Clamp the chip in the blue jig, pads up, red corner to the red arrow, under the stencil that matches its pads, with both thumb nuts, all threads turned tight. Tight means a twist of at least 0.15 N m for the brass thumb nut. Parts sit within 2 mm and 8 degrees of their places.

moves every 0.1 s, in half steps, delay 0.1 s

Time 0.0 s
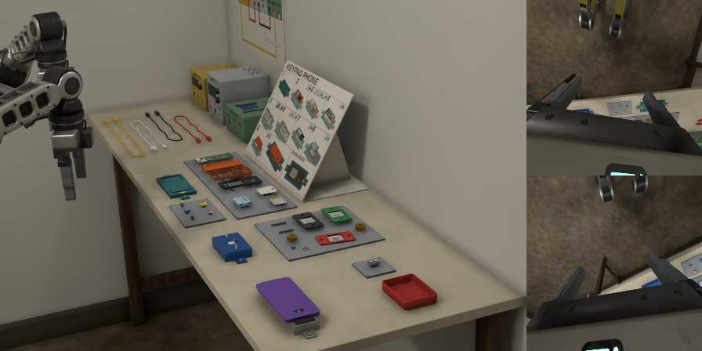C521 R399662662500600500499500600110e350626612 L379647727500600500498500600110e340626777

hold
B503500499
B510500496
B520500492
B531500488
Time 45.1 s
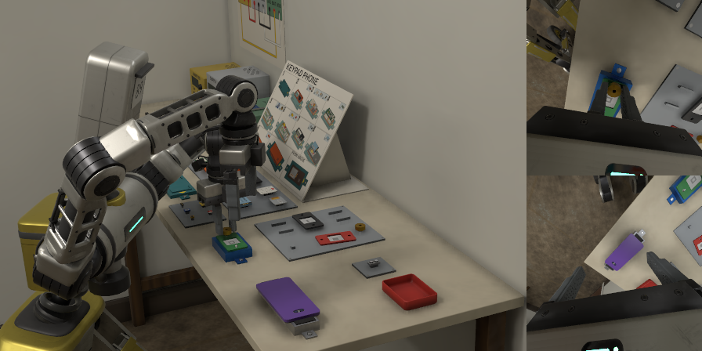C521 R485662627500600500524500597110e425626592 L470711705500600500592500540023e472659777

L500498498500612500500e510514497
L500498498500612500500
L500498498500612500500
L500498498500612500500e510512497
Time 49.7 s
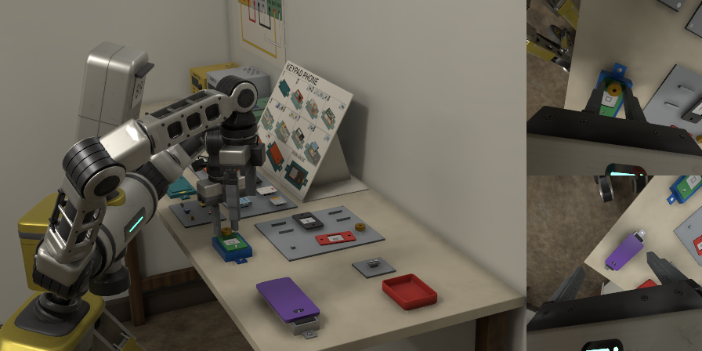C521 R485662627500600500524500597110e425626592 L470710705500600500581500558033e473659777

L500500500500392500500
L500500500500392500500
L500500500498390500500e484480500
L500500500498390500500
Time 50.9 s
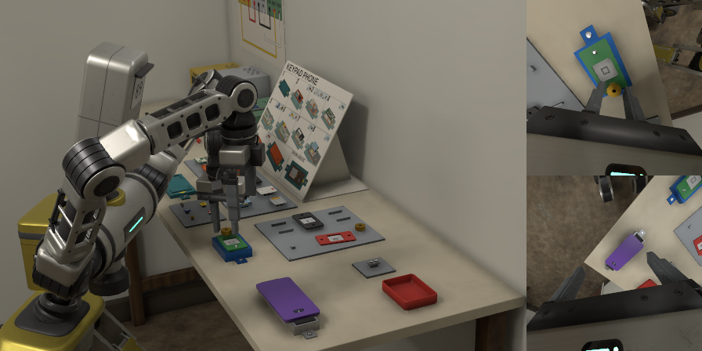C521 R484662627500600500524500597110e425626592 L470710705500600500404500528033e463646776

L500500500500510500500
L500502500500552500500
L500502500500590500500
L500500500500608500500e515520504
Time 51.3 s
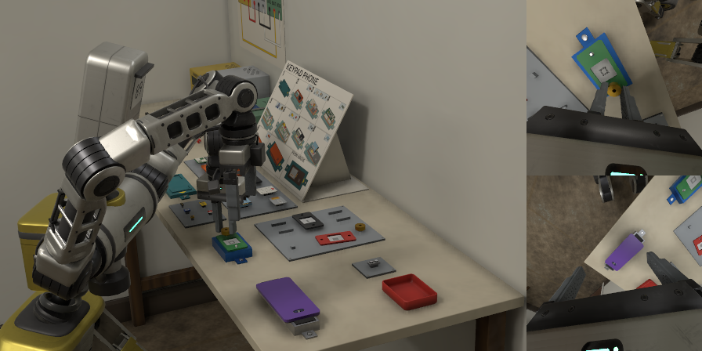C521 R484662627500600500524500597110e425626592 L470710705500600500412500547023e464647776

L500500500500612500500
L500500500500612500500
L500500500500612500500e514520502
L500500500500610500500
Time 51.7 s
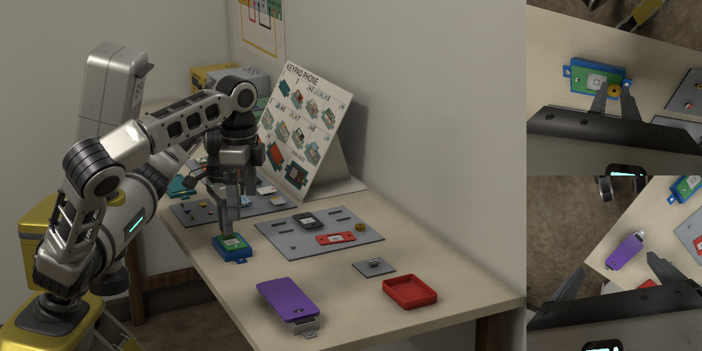C521 R484662627500600500524500597110e425626592 L470710705500600500474500597023e468652777

L500500500500610500500
L502500498500612500500e514518500
L502500498500612500500
L500500498500612500500
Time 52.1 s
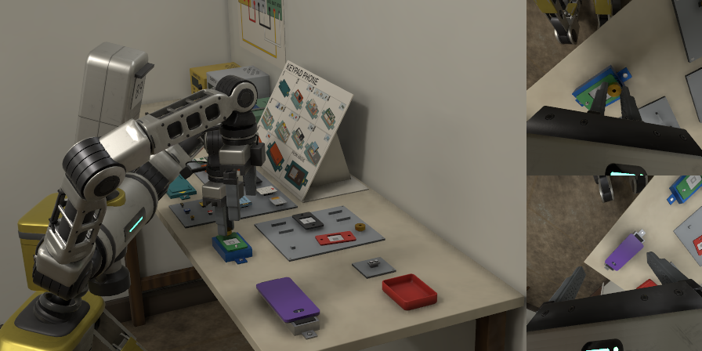C521 R484662627500600500524500597110e425626592 L470710705500600500553500585023e470656777

L500500498500610500500e512514498
L500500498500610500500
L500500498500612500500
L500500498500612500500e510516499
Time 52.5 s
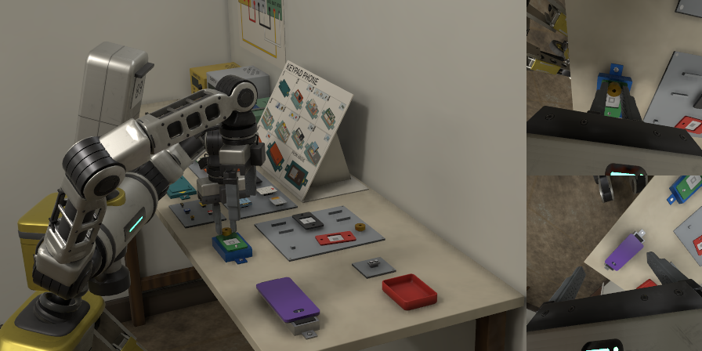C521 R484662627500600500524500597110e425626592 L470710705500600500598500520023e473660777

L500500498500612500500
L500500498500612500500
L500500498500612500500e510512497
L500500498500610502500
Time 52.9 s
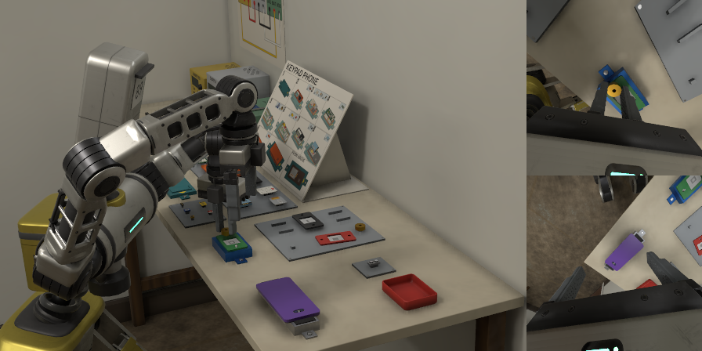C521 R485662627500600500524500597110e425626592 L471710705500600500581500442023e476664777

L500500498500610502500
L498500498500612502500e510514497
L498500498500612500500
L498500498500612500500
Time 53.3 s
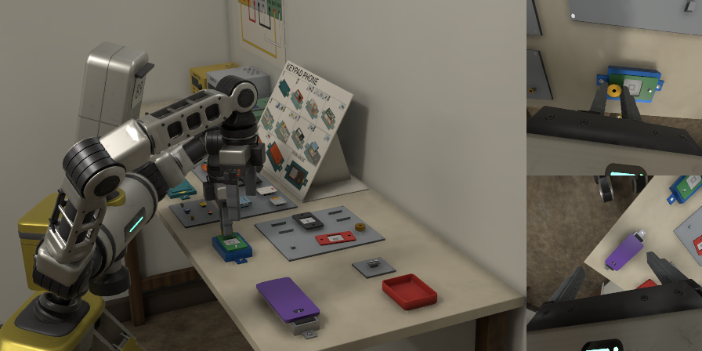C521 R485662627500600500524500597110e425626592 L471711705500600500514500401023e477667776

L498500498500612500500
L498500498500612500500e509514495
L498500500500612500500
L498500500500612500500
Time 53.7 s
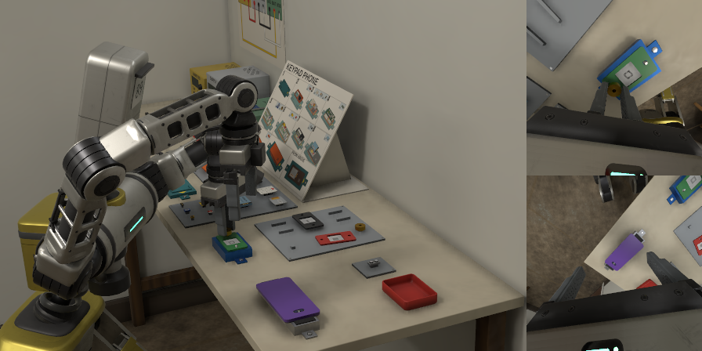C521 R485662627500600500524500597110e425626592 L471711705501600500437500422023e480670775

L498500500500604500500e506514497
L500500500500566500500
hold
L500500500502504500500
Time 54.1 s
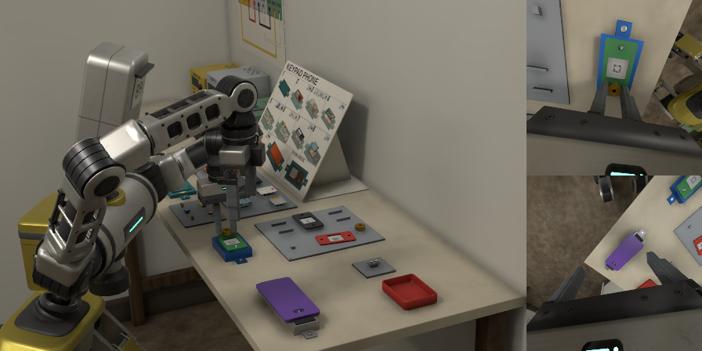C521 R484662627500600500524500597110e425626592 L471711705500600500404500471023e481673774

hold
L500500500500500500500
L500500500500498500510
L500500500500496500500
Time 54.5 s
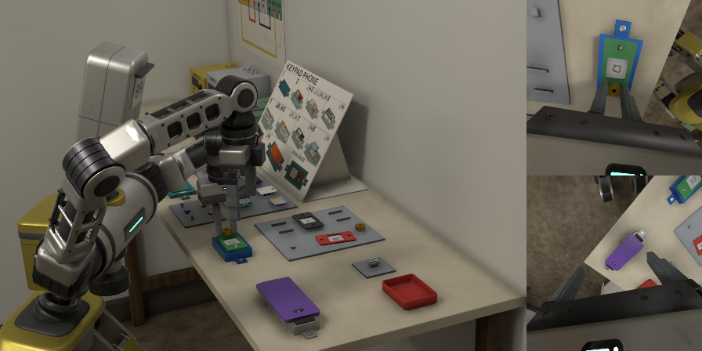C521 R484662627500600500524500597110e425626592 L471711705500600500404500472024e481673774

L500500500500486500500
L500500500500450500500
L500502500500412500500
L500500500500394500500e491482505
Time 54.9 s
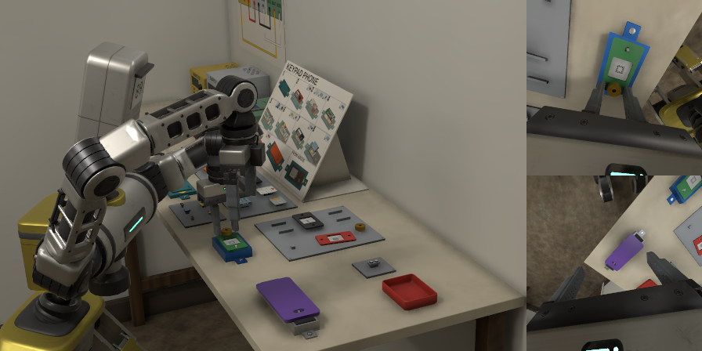C521 R484662627500600500524500597110e425626592 L471711705500600500414500448033e481673774

L500500500500392500500
L500500500500390500500
L500500500500390500500e489482508
L500500500500390500500
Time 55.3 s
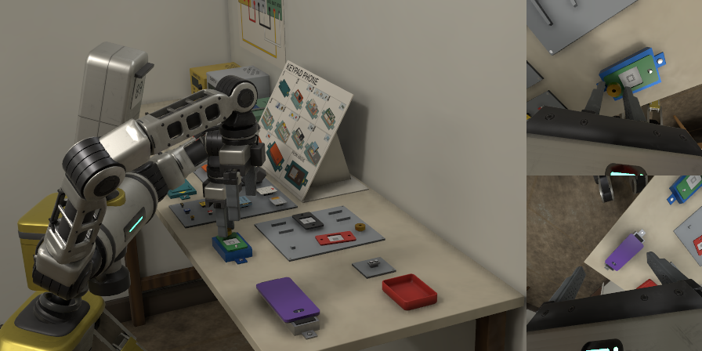C521 R485662627500600500524500597110e425626592 L471711705500600501477500403033e479670775

L500500500500390500500
L500500500500392500500e490484503
L500500500500392500500
L498500500500390500500
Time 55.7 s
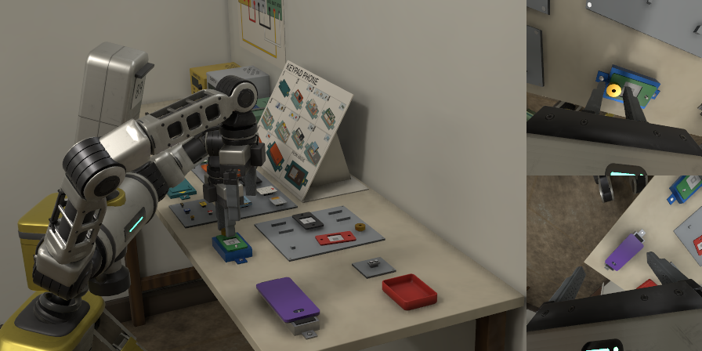C521 R485662627500600500524500597110e425626592 L471711705500600500554500416033e477666776

L500500500500390500500e488480504
L500498500500390500500
L500498500500390500500
L500500500500392500500e488484502
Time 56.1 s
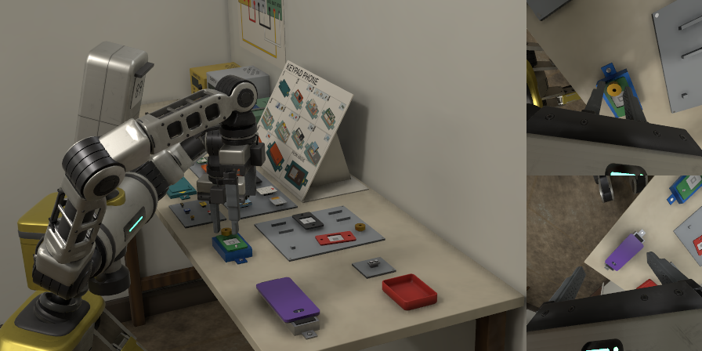C521 R484662627500600500524500597110e425626592 L470711705500600500598500481033e475662777

L500500500500392500500
L500500500500390500500
L500500500500390500500e488480500
L500500500500390500500
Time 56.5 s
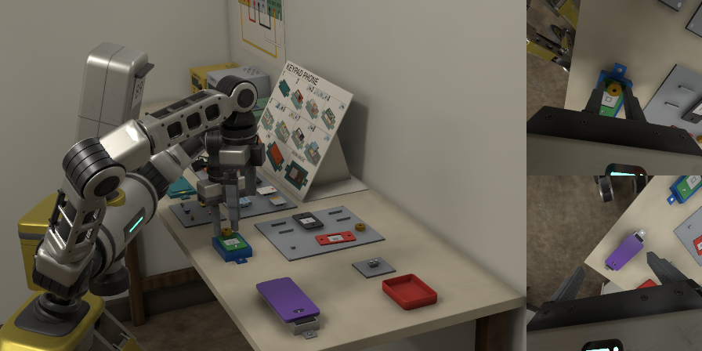C521 R485662627500600500524500597110e425626592 L471711705500600500582500558033e473659777

L500500500500390500500
L500500500500392500500e488482500
L500500500500392500500
L500500500500390500500
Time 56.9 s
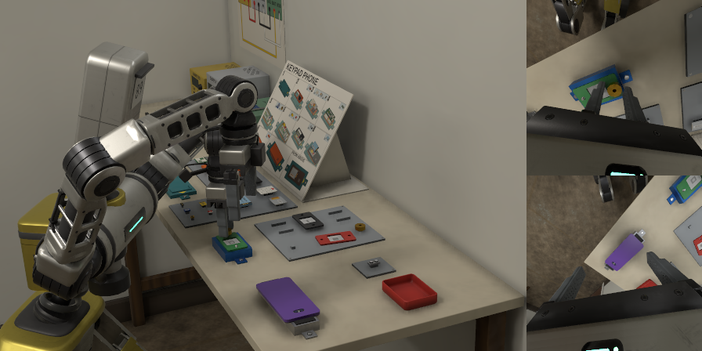C521 R485662627500600500524500597110e425626592 L471711705500600500515500599033e470655777

L500500500498390500500e484478498
L500500500500390500500
L500500500500390500500
L500500500500392500500e481478497
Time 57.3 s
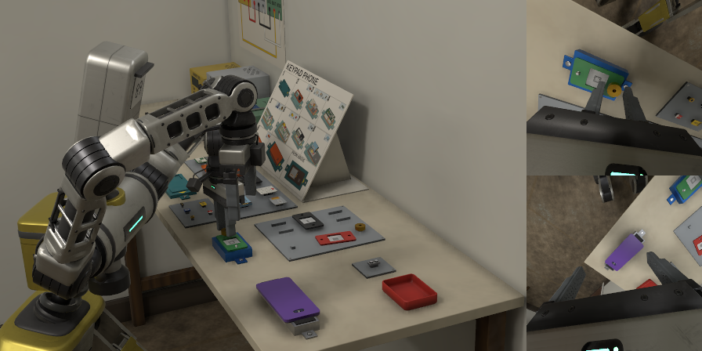C521 R484662627500600500524500597110e425626592 L470711705500600500439500579033e467650777

L500500500500398500500
L500498500500426500500
L500500500500458500467
L500500500500486500500
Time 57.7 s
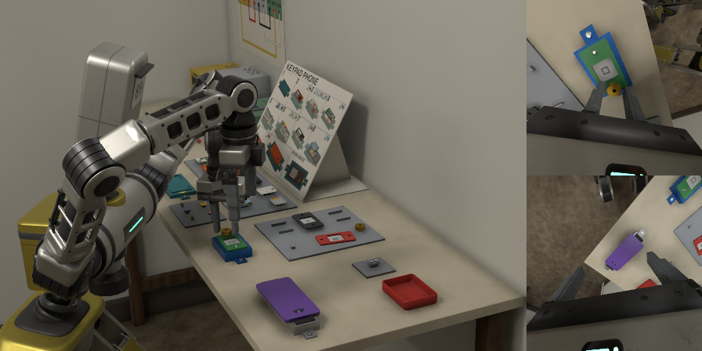C521 R484662627500600500524500597110e425626592 L471711705500600500404500528032e464647776

L500500500500510500500
L500500500500552500500
L500500500500590500500e513516504
L500500500500608500500
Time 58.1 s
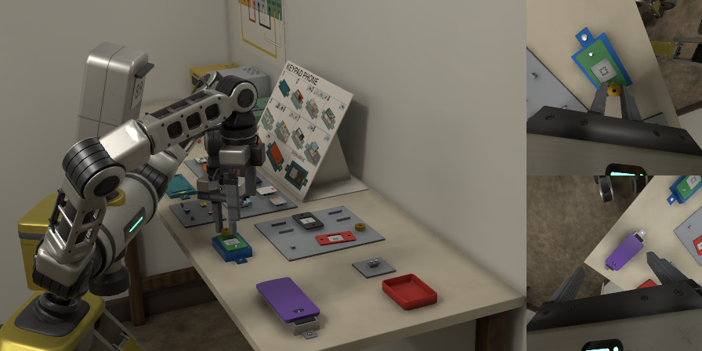C521 R484662627500600500524500597110e425626592 L470711705500600500412500548023e464647776

L500500500500610500500
L500500500500610500500e515522504
L500500500500610500500
L500500498500612500500
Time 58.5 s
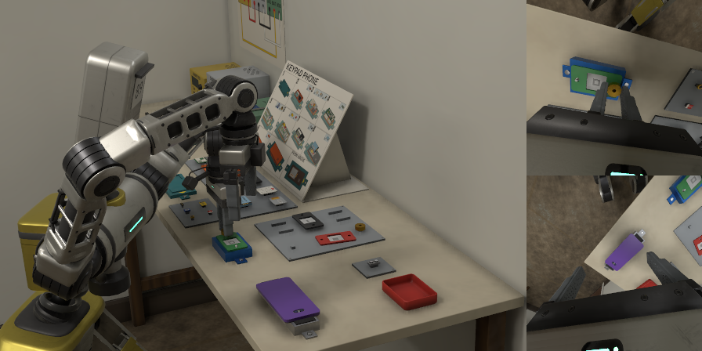C521 R484662627500600500524500597110e425626592 L470711705500600500474500596023e468652777

L500500498500612500500e514518502
L500500498500612500500
L500500498500612500500e510514500
L500500498500610500500
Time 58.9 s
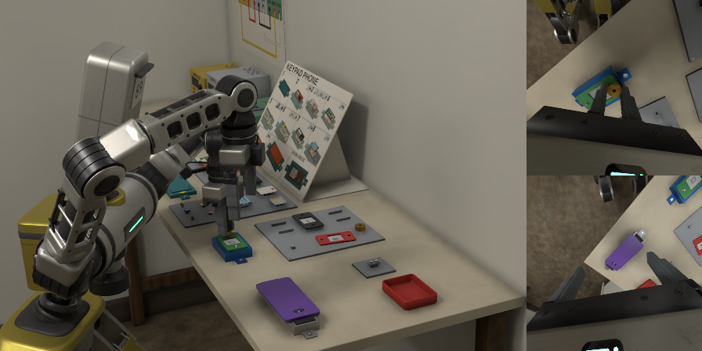C521 R485662627500600500524500597110e425626592 L470711705500600500553500585023e471656777

L500500498500610500500
L500500498500612500500e512516498
L500500498500612500500
L500500498500612500500
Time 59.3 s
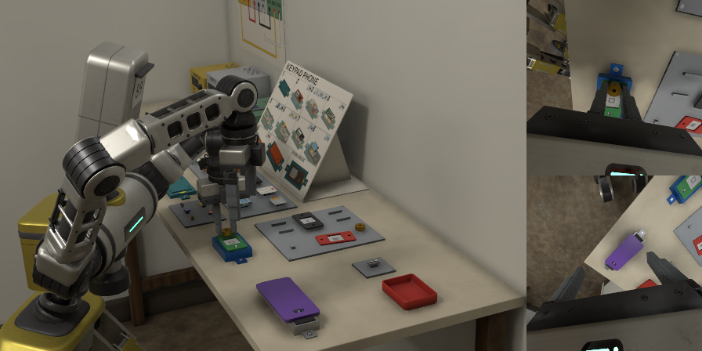C521 R485662627500600500524500597110e425626592 L471711705500600500598500520023e473660777

L500500498500612500500e510514497
L500500498500612500500
L500500498500610500500
L500500498500610502500e510512497
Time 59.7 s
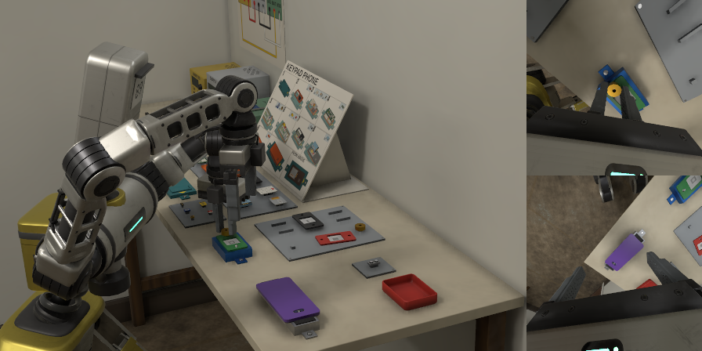C521 R485662627500600500524500597110e425626592 L471711705500600500581500442023e475663777

L500500498500612502500
L500500498500612500500
L500500498500612500500
L500500498500612500500e509514495
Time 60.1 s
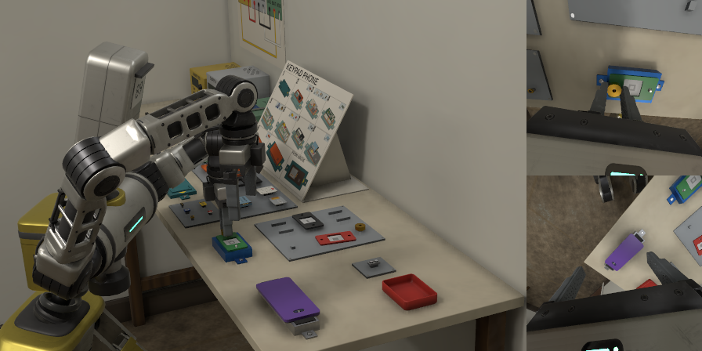C521 R485662627500600500524500597110e425626592 L471711705500600500514500401023e478667776

L500500498500612500500
L500500498500610500500
L500500498500610500500e510516497
L500500500500612500500
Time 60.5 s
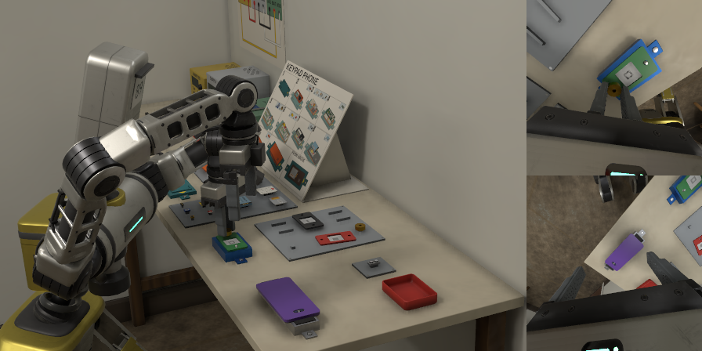C521 R485662627500600500524500597110e425626592 L471711705500600500437500422023e480671775

L500498500500606500500
L500498500500566500500
L500498500500524500500
hold
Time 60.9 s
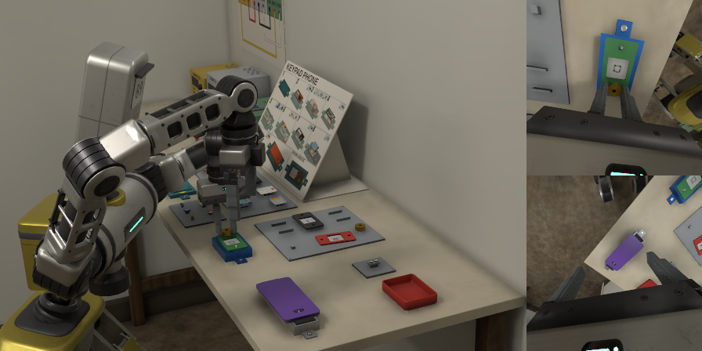C521 R485662627500600500524500597110e425626592 L471711705500600500404500471023e481674774

hold
L500502500500496500510
L500504500500486500500
L500504500500450500500e493488505
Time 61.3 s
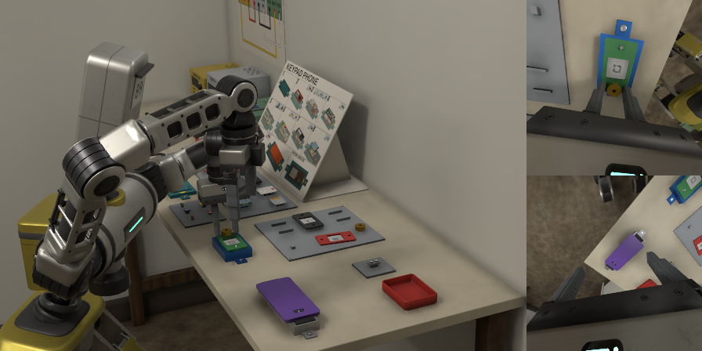C521 R484662627500600500524500597110e425626592 L471711705500600500405500470033e481674774

L500502500500412500500
L498500500500392500500
L500500500500390500500e490480503
L500500500500390500500
